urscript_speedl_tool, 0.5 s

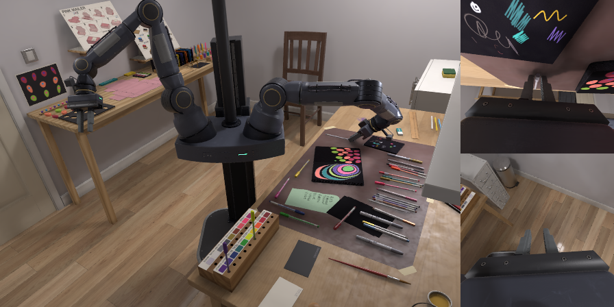R -565 472 1043, -3 80 -61, -100 0 5, 24. L 514 804 1390, -56 70 44, -62 0 -79, 14. Base. Camera 820, -5 51 86, 100 10 0

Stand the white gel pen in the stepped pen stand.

speedl(in_tool([0.000, 0.000, 0.000, 0.00, 0.00, 0.00]), a=5) # right
rq_move(199) # right
speedl(in_tool([0.001, 0.000, -0.001, 0.00, 0.00, 0.00]), a=5) # left
rq_move(255) # left
set_base([0.000, 0.000, 0.000])
